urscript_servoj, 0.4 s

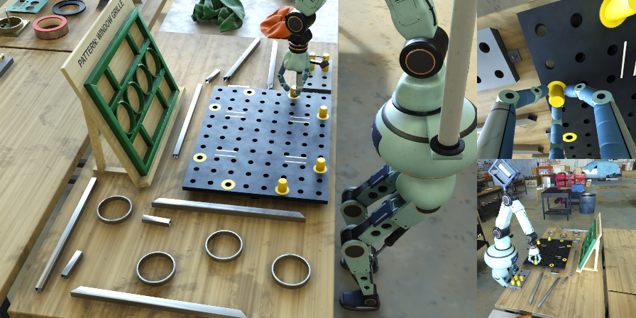R joints 16 18 130 7 24 -70, 332 -100 67, 1 1 -100, 68 73 1, 30, tips 0 -23 145, 19 12 145, -20 12 145. Torso joints 271. Base. Camera 292 1416 1098, 11 -74 -67, -99 -14 -1
servoj([0.2844, 0.3072, 2.2761, 0.1289, 0.4196, -1.2199])
rq_move(202)
set_thumb([0.000, -0.023, 0.145])
set_index([0.019, 0.012, 0.145])
set_middle([-0.020, 0.012, 0.145])
set_torso([0.271])
set_base([0.000, 0.000, 0.0000])

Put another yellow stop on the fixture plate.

servoj([0.3747, 0.2319, 2.2557, 0.1313, 0.5210, -1.3056])
rq_move(189)
set_thumb([0.000, -0.026, 0.146])
set_index([0.024, 0.013, 0.146])
set_middle([-0.023, 0.013, 0.147])
